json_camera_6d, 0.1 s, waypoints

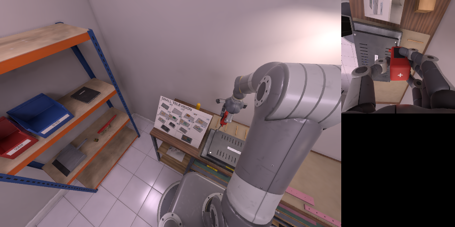R 383 23 776, 8 59 80, 34 -77 54, 35, tips 0 -29 175, 30 11 177, 0 29 179, -30 4 177. Base. Head 28 52. Camera 1742, 0 -62 -79
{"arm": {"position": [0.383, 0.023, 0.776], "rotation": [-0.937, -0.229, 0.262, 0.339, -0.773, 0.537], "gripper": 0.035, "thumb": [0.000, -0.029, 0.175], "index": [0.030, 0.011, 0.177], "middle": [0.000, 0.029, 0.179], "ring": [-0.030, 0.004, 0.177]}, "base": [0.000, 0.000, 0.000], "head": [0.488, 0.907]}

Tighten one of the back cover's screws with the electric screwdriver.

{"arm": {"position": [0.383, 0.025, 0.779], "rotation": [-0.937, -0.227, 0.264, 0.339, -0.769, 0.542], "gripper": 0.020, "thumb": [0.000, -0.002, 0.164], "index": [0.030, 0.006, 0.175], "middle": [0.000, 0.003, 0.170], "ring": [-0.030, -0.001, 0.175]}, "base": [-0.001, 0.000, 0.000], "head": [0.485, 0.907]}
